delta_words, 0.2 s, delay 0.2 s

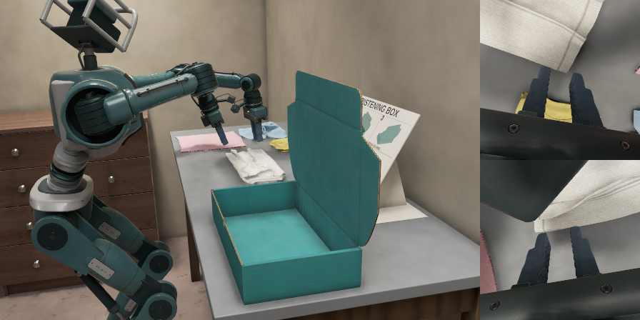R -78 426 1655, 33 94 7, 21 0 -98, 25. L 49 435 1707, 10 99 3, -38 1 92, 24. Base. Camera 497, -1 29 96, 100 4 0

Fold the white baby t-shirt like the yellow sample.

R right 5 down 17 away 26 tipaway 0 L right 3 down 13 away 1 tipaway 1 cw 10 B500500500
